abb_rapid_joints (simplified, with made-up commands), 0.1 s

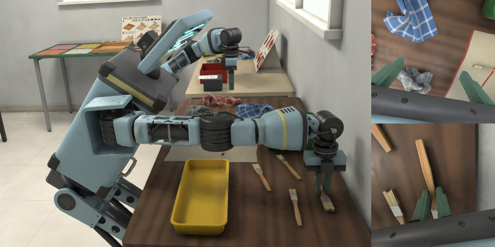R joints 129 21 -97 34 97 -90 -79, 714 -309 20, 0 1 -100, 100 2 0, 13. L joints 153 65 -91 112 111 -108 51, 441 333 180, 0 0 -100, 0 -100 0, 110. Torso joints 271. Base. Camera 466 -1376 645, -13 93 -35, 99 12 -6
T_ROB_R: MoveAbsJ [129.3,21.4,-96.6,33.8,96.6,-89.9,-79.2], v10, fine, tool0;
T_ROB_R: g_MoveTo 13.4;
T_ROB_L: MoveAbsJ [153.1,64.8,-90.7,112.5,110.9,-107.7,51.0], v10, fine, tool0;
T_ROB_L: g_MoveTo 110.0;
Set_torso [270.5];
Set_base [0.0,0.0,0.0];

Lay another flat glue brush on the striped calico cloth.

T_ROB_R: MoveAbsJ [132.4,23.9,-95.4,39.9,96.4,-93.1,-75.4], v300, fine, tool0;
T_ROB_R: g_MoveTo 8.6;
Set_base [-0.1,0.0,0.0];
